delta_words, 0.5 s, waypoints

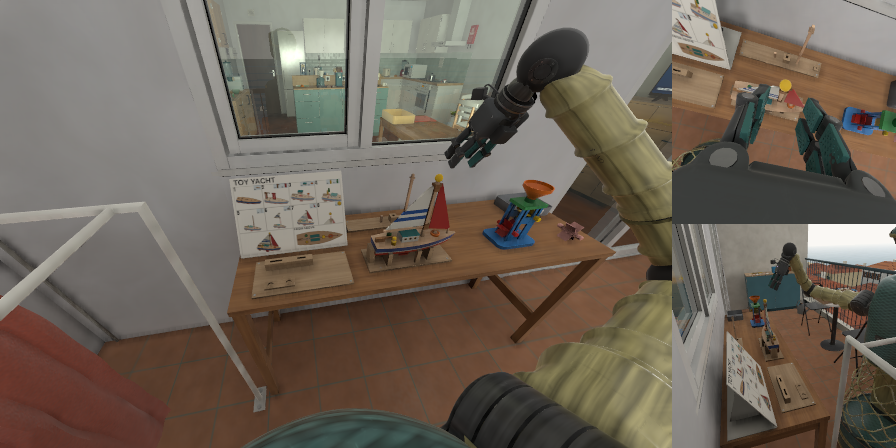R 329 209 572, -12 87 48, 98 4 17, 46. Camera 620, 0 60 80, 100 0 0

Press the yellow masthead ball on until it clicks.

done
